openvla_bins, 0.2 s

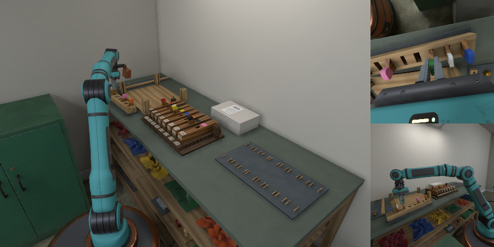R -500 -251 1695, -8 88 46, -62 -41 67, 10. Base. Camera 1610, -1 -86 -51

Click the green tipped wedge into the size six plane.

125 128 126 138 135 118 0 128 128 128
